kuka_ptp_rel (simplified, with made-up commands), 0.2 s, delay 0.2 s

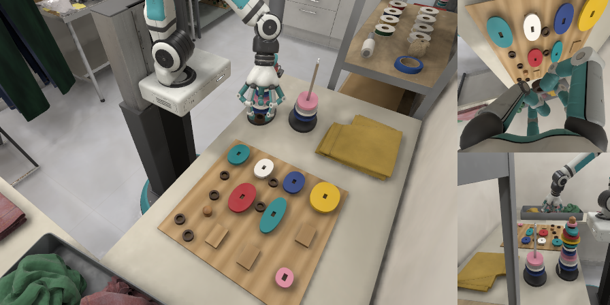R joints -14 -8 138 -33 49 97, 426 -16 259, 20 -38 -90, 43 -80 43, 47, tips 0 28 100, 26 -8 108, 23 25 149, -22 24 148, -26 -8 108. Torso joints 690. Base. Camera 719 -626 842, -37 54 -76, 83 56 0

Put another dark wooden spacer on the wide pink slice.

PTP_REL {A1 -5.53, A2 -0.43, A3 -2.95, A4 0.98, A5 2.30, A6 -3.45}
GRIP(32.3)
